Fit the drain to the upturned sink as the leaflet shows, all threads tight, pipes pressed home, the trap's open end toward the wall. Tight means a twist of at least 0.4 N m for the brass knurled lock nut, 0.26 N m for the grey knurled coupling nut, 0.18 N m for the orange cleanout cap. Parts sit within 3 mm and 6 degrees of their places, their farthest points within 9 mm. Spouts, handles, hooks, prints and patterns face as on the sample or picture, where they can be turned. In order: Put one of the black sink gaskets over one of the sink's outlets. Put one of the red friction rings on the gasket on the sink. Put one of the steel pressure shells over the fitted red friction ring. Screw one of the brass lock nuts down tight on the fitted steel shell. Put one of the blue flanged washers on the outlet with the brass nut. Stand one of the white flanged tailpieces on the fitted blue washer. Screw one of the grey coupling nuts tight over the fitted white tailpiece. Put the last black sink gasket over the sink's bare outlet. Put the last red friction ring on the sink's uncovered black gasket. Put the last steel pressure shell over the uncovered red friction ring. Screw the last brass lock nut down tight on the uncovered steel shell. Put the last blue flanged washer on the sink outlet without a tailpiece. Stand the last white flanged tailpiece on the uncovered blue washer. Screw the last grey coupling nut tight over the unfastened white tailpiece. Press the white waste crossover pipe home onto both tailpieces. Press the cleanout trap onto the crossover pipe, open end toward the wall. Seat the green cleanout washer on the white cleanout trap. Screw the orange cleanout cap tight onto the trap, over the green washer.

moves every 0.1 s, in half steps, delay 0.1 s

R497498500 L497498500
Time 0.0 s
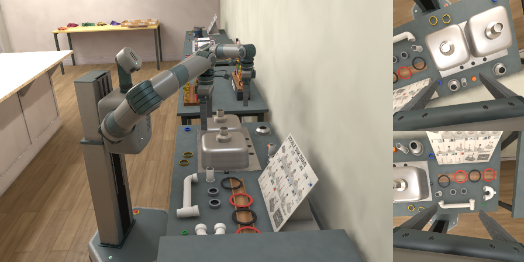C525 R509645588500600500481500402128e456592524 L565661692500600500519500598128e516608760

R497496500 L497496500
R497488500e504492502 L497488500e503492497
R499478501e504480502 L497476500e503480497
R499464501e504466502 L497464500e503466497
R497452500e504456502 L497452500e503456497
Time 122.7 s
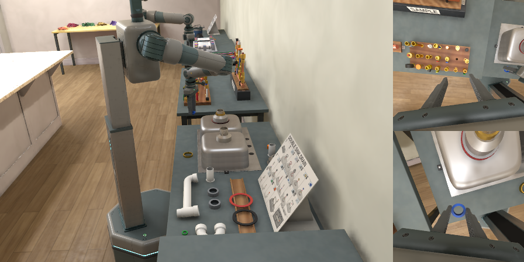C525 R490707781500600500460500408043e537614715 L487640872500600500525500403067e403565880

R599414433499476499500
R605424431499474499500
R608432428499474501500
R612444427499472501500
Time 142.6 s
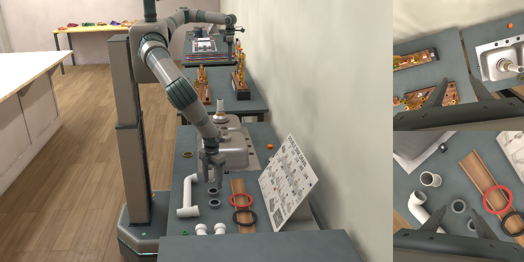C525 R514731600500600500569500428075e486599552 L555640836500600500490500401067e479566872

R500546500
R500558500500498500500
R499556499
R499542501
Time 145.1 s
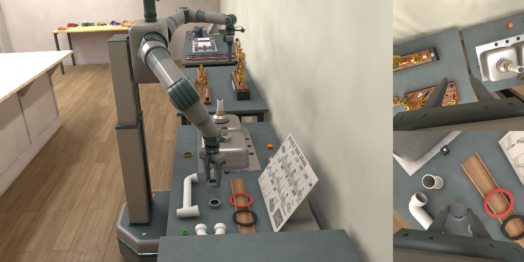C525 R514729603500600500571500430055e487599552 L555640836500600500490500401067e479566872

R511402607500482500500
R512410617500482500500
R513418621500482500500
R512424625501482501500
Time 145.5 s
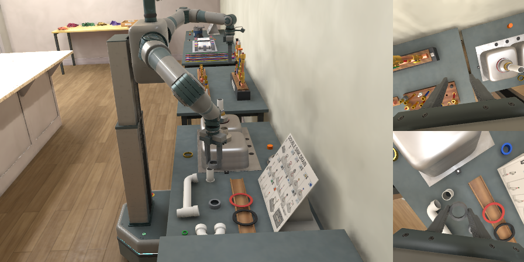C525 R517712619501600500578499437055e493596554 L556640836500600500490500401067e479566872

R513428627501482501500e613498570
R513432629500482500500e620502583
R514434631500482500500e625498597
R513438632500482500500
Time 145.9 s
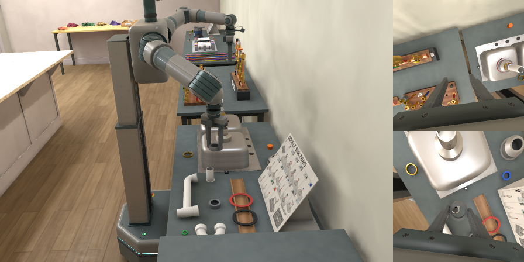C525 R519700640500600500584500446055e510596564 L555640836500600500490500401067e479566872

R513442632500482500500
R513444632500482500500
R514446634501482501500
R513448635501482501500
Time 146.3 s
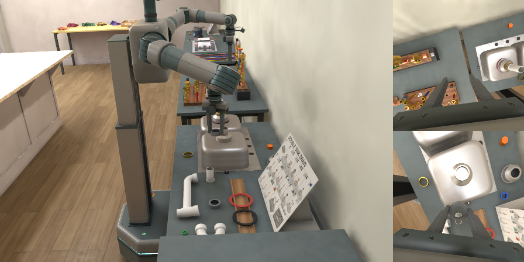C525 R522690662501600499589499455055e530596583 L556640836500600500490500401067e478566872

R514452636503482500500e585480642
R514454636501482499500
R514454636501482499500
R514456636500482500500
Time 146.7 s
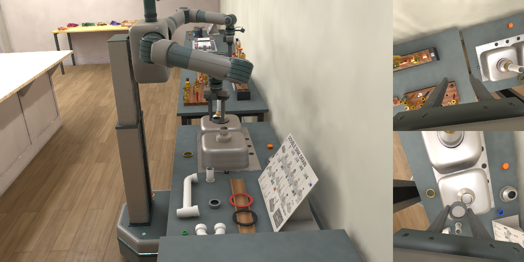C525 R525682685500600500593500464055e545594606 L556640836500600500490500401067e478566872

R514458636500482500500
R514462639501482499500
R515464641503482500500
R514468642503480500500
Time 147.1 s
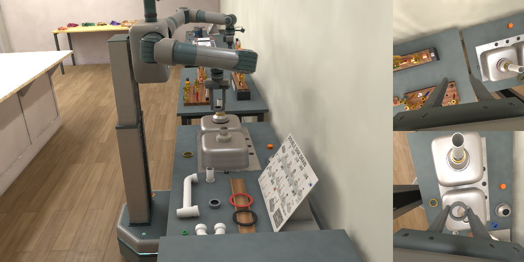C525 R527676708500600499597500474055e553590630 L556640836500600500490500401067e478566872

R515472641503480500500
R514478642501478499500
R514484639501478499500
R513498629501478499500
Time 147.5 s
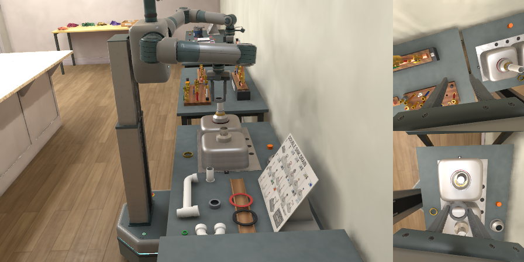C525 R530671732500600499599500485055e555587653 L556640836500600500490500401067e478566872

R511512612501478499500
R508528577501484499500
R505536541
R501530513
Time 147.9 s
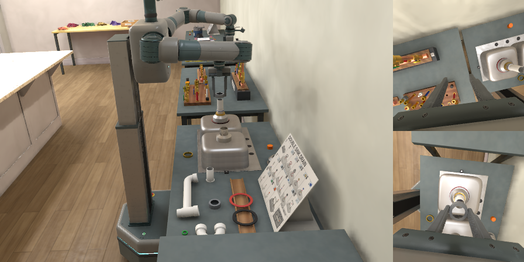C525 R532672752500600499600500498055e553589671 L555640836500600500490500401067e479566872

R499516501
hold
hold
hold
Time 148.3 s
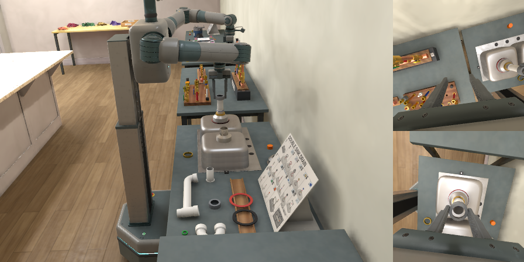C525 R533676754500600500600500499055e553591673 L556640836500600500490500401067e479566872

hold
hold
hold
hold
hold
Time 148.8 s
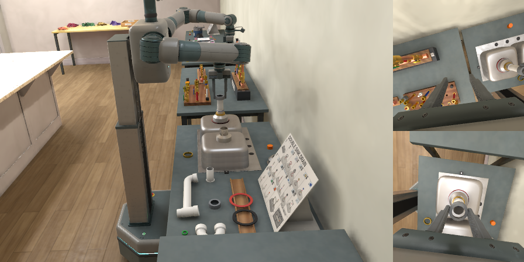C525 R533676754500600500600500499055e553591673 L556640836500600500490500401067e478566872

R497498497
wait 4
R497498497
hold
hold
R499504496
R500512497
R500522497
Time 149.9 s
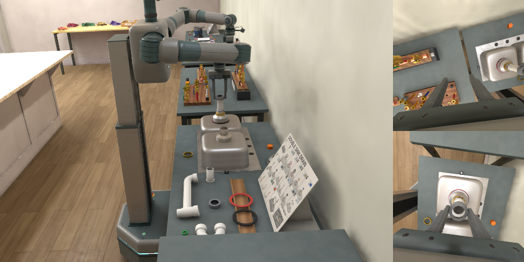C525 R533677753500600500600500499055e553591673 L555640836500600500490500401067e478566872

R499526499
R499524499
R499518499
R499510499
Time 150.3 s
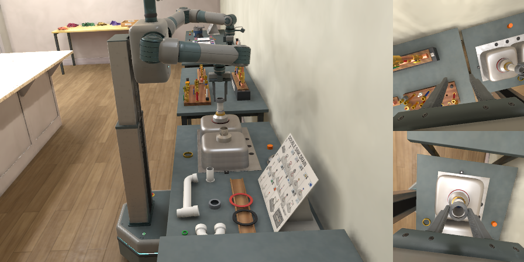C525 R533681753500600500600500499055e552594673 L556640836500600500490500401067e478566872

R497504497
hold
hold
hold
R499514499
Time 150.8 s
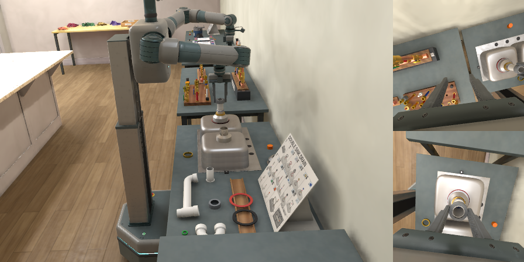C525 R533682753500600500600500499055e552595673 L555640836500600500490500401067e478566872

R499530499
R497550497
R497560497
R497556497
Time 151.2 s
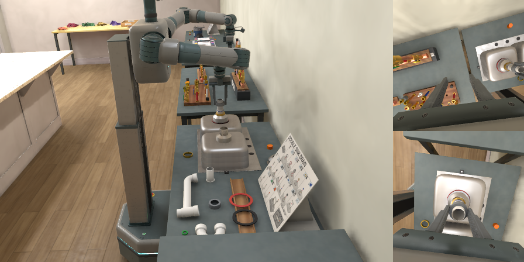C525 R533688753500600500600500499055e552597673 L555640836500600500490500401067e478566872

R499544499
R499532499
R499524499
hold
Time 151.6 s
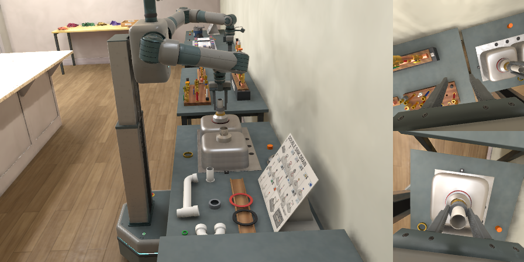C525 R533695753500600500600500499055e550603674 L556640836500600500490500401067e479566872

hold
hold
R497502497501522499500
R497502497500548500500
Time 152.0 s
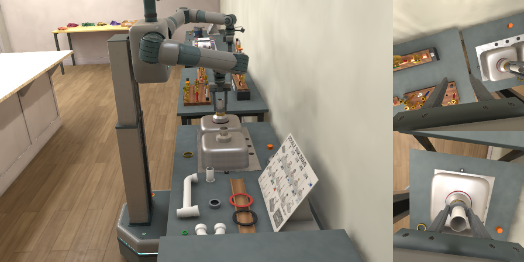C525 R533696754500600500600500499055e550604674 L555640836500600500490500401067e479566872

R499502496500584500500
R499502496501614499500
R499502496501632499500
R499502496500640500500
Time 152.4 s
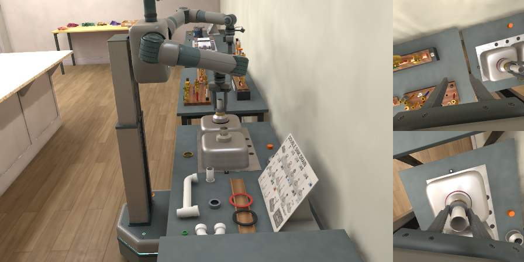C525 R533696754500600500588500453055e549606673 L555640836500600500490500401067e479566872

R499502496500642500500
R499502496500644500500
R499502496499644499500e483550491
R499502496499644499500
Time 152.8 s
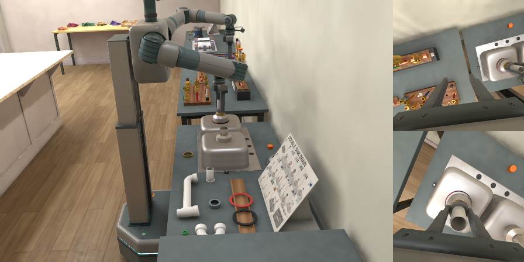C525 R533696754500600500527500404055e548612671 L555640836500600500490500401067e479566872

R499500496499644499500
R499500496499642499500
R499500496499642499500
R497500494500644500500e473556497
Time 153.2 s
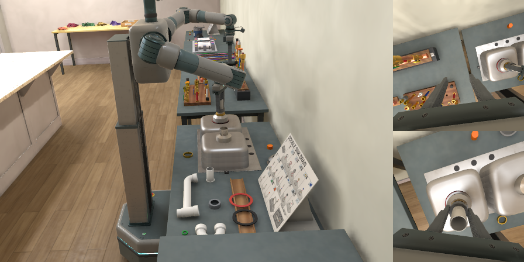C525 R533696754500600500449500414055e545620670 L556640836500600500490500401067e479566872

R497500494500644500500
R497500494500644500500
R497500494499642501500
R497500494499644501500
